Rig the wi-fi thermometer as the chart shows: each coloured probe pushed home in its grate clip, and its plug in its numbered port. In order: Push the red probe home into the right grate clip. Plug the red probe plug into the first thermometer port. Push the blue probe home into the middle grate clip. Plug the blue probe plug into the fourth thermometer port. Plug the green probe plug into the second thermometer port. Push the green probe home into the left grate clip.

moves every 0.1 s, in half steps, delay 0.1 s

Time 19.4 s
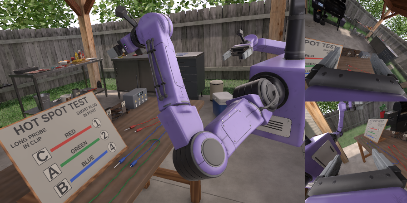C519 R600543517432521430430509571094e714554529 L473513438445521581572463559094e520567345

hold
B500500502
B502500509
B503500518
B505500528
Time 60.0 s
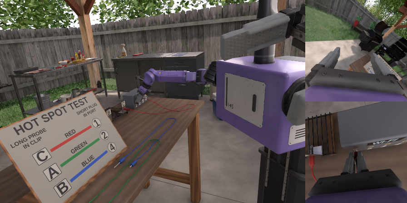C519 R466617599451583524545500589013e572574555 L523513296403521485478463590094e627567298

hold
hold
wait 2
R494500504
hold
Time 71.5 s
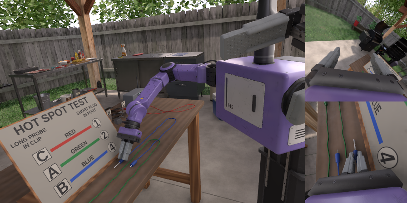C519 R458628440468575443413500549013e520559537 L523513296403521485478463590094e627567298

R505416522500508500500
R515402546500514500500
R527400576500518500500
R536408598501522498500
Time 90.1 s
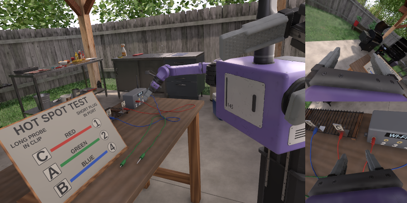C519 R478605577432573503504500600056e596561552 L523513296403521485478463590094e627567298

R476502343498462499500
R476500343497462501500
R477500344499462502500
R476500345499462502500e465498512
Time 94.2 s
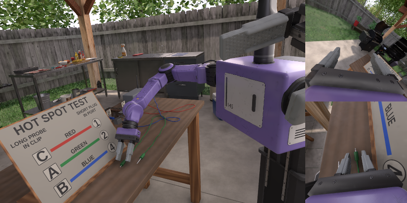C519 R459626434477573436406499533034e518560535 L523513296403521485478463590094e627567298

hold
hold
R499504502501500498466
hold
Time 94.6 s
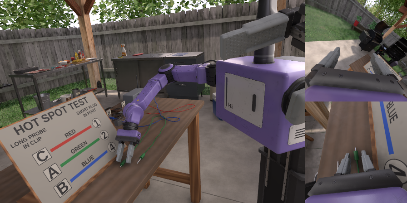C519 R459628434477573436406499533034e518560534 L523513296403521485478463590094e627567298

hold
hold
R497502501
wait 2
R497480501500502500500
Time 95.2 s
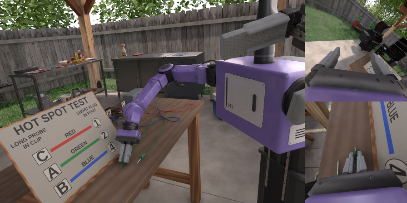C519 R460628434478573436406500533012e518560534 L523513296403521485478463590094e627567298

R497454505500504500500
R504428524499512502500
R512420553500520500500
R520430586500528500500
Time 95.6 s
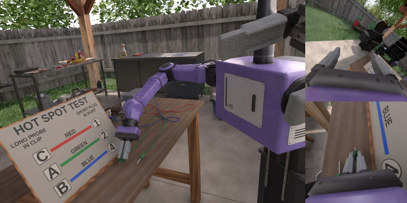C519 R459622435476573436406500535012e519558536 L522513296403521485478463590094e627567298

R524446613500532500500
R529466631500536500500
R530478638500538500500
R529484639500540500500
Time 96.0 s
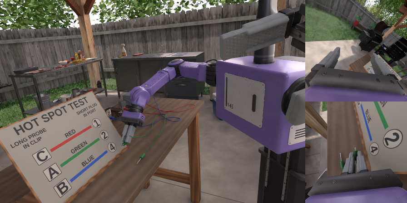C519 R463612452465573441414499551012e535556548 L523513296403521485478463590094e627567298

R528488641501540498500
R527492643501540498500e634508531
R526494645501540498500
R525496647500540500500
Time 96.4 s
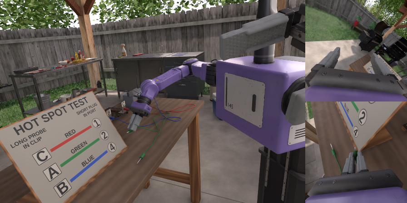C519 R467609475453573451427500569012e557558556 L523513296403521485478463590094e627567298

R525496647500540500500
R524498646500542500500
R523498648500542500500
R523500648501542498500e589498484
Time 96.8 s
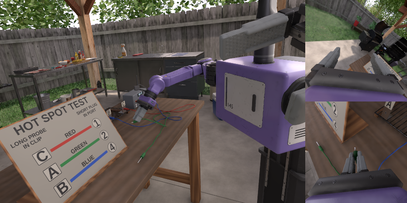C519 R471609496444573461442500582012e577559557 L523513296403521485478463590094e627567298

R522500649501542498500e580496482
R524502648501542498500e568496480
R523502648500544500500e559498480
R523502648500544500500
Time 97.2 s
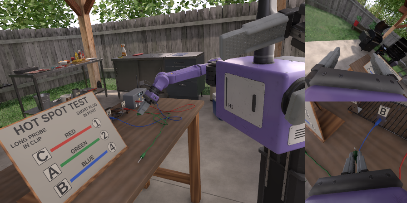C519 R474609523436573477466500594012e591559554 L523513296403521485478463590094e627567298

R523504648502544501500
R522504649502542501500
R520508648502542501500
R520510648500542500500
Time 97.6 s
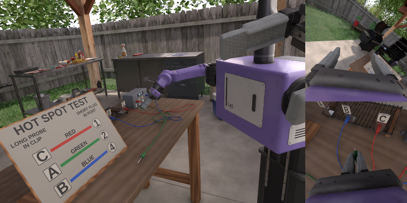C519 R478609544432573491487500599012e599560551 L523513296403521485478463590094e627567298

R518514648500542500500e500498500
R516516647500542500500e491498504
R512520647500542500500
R509522648501542498500
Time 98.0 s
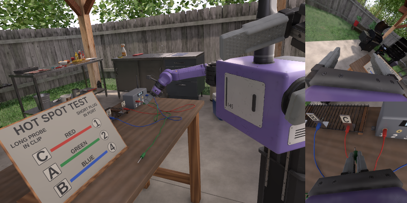C519 R481611572432573509514501599012e600560551 L523513296403521485478463590094e627567298

R504526645503540499500
R493524635503536499500
R481520618502532501500
R471514586502522501500
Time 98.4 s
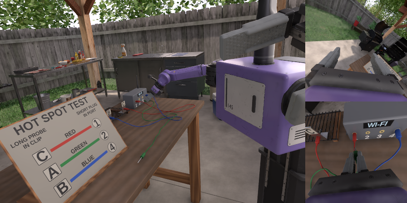C519 R482615596436573524536500593012e594562553 L523513296403521485478463590094e627567298

R466506555502514501500
R471502526
hold
hold
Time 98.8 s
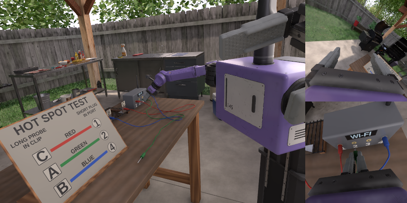C519 R477617607439573531545500589012e585563555 L523513296403521485478463590094e627567298

hold
hold
hold
R493498501498502499500
R487498505499504497500
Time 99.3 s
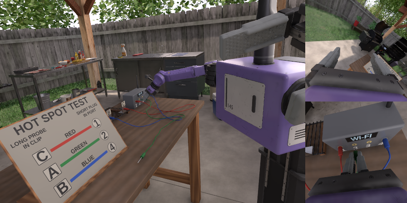C519 R476617608439573531545500589012e585563555 L523513296403521485478463590094e627567298

R481498506
R480498508
R479500510
R477500511
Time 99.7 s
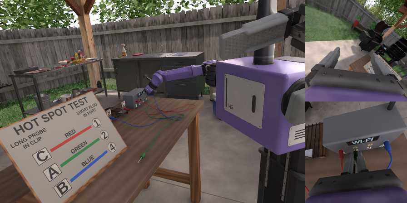C519 R473617609441574532547500588012e581563556 L523513296403521485478463590094e627567298

R473500513
R472500515
R476500513
hold
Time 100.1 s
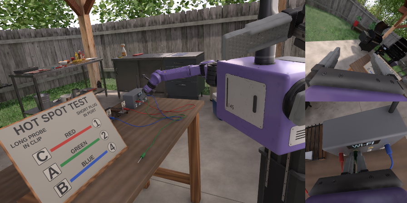C519 R471617610441575531547500588012e577562556 L523513295403521485478463590094e627567298

hold
hold
R493500505501500503500
R500498500500500500522
hold
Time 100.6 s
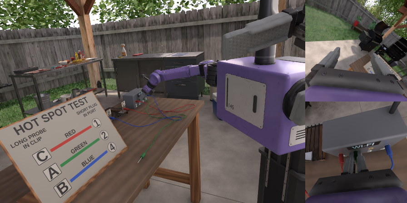C519 R471617610442575531547500588012e576562556 L523513295403521485478463590094e627567298

R504502497
hold
R507494499 L503500499
R513480497
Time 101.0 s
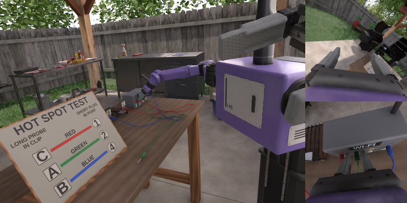C519 R470617610442575531547500588034e577562556 L523513296404521485478463590094e627567298

R517462488500498500500
R518448460500490500500
R514442422500480500522e548480493
R504454388500470500500e546482492 L504500497
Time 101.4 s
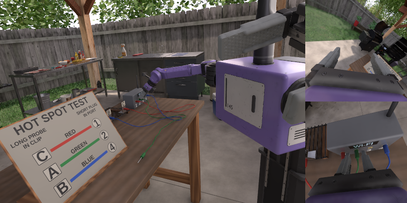C519 R472613609441575530546500589034e581562556 L522513296403521485478463590094e627567298

R493472365499464497500e538488492
R485490354499460497500e530498493
R481498350499458497500e521500495
R481504350498458499500e515500496
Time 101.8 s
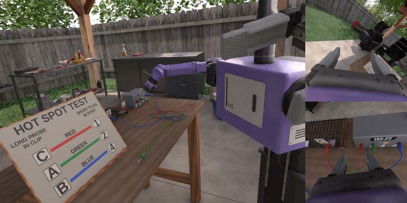C519 R473606588437575519529499596056e588559555 L523513296403521485478463590094e627567298

R484502349498458499500
R486504348498458499500
R489502347499458497500
R490502345499458497500
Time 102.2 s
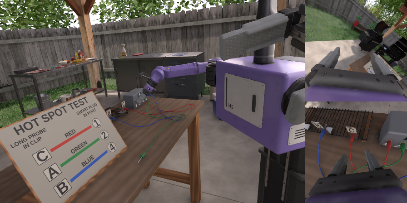C519 R470606564435576504506499600056e590559554 L523513296403521485478463590094e627567298

R492502346501458498500
R492502346500456500500e472496506
R493500347498456499500e467496508
R495500348498456499500e460494509
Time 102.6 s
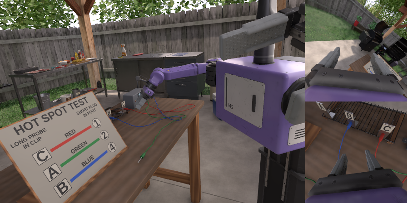C519 R469606539436576490482499598056e587560555 L523513296403521485478463590094e627567298

R495500348498456499500e446494509
R496500351500458500500
R499500350501458498500
R502500352501458498500
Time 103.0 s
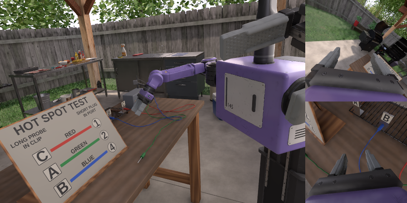C519 R468606514441577474459499591056e579558556 L523513296403521485478463590094e627567298

R505500351498456499500
R509500352498456499500
R513500352498458499500
R518498352500458500500
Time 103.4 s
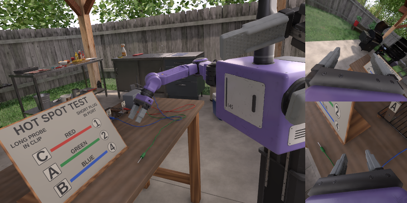C519 R468606492448577463441499580056e566558557 L523513296403521485478463590094e627567298

R524498353500458500500
R532500355500458500500
R539502359499458497500
R541508368499458497500
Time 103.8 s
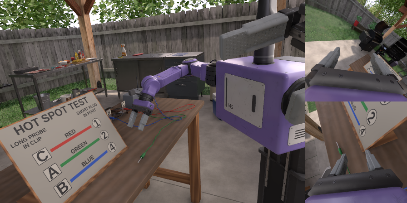C519 R472606465461577450421499562056e550557554 L523513296403521485478463590094e627567298

R540516384498462499500
R528528420500470500500
R517536457500480500500 L500500500
R507528486
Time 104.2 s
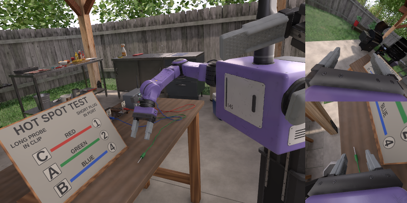C519 R479609445473578443410500543056e536556548 L523513296404521485478463590094e627567298

R504518497
hold
hold
hold
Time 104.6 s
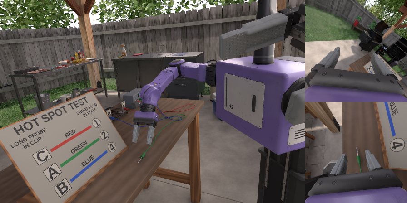C519 R480613443476578442408500539056e534556547 L523513296403521485478463590094e627567298

R500518504500500500478
R500536509500498500500
R501552512
R501556512
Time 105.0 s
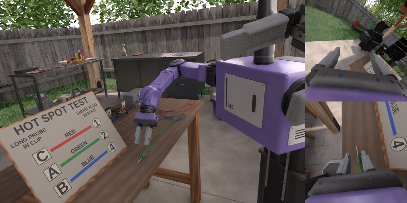C519 R480614443476578442408500539034e534557547 L523513296403521485478463590094e627567298

R502552510499498502500
R501546507
R501540503
R502534501500500500500
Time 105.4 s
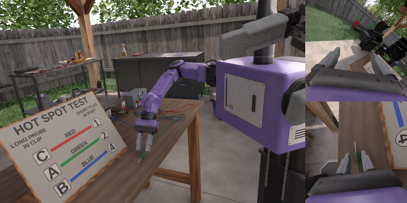C519 R480624445476578441407500537034e534558547 L523513296403521485478463590094e627567298

R502524501
R500512500
hold
hold
